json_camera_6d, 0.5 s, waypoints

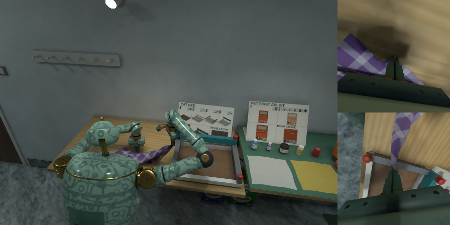R 26 194 1313, 2 81 58, -36 -54 76, 2. L -226 281 1530, -1 87 50, 99 8 -11, 2. Base. Camera 1834, 0 -86 -51
{"right": {"position": [0.026, 0.194, 1.313], "rotation": [-0.934, 0.223, -0.280, -0.357, -0.536, 0.765], "gripper": 0.002}, "left": {"position": [-0.226, 0.281, 1.530], "rotation": [0.136, -0.494, 0.859, 0.991, 0.076, -0.113], "gripper": 0.002}, "base": [0.000, 0.000, 0.000]}

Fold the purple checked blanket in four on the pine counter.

{"right": {"position": [0.017, 0.145, 1.296], "rotation": [-0.915, 0.349, -0.202, -0.398, -0.700, 0.593], "gripper": 0.000}, "left": {"position": [-0.236, 0.207, 1.498], "rotation": [0.088, -0.584, 0.807, 0.996, 0.044, -0.077], "gripper": 0.000}, "base": [0.000, 0.000, 0.001]}
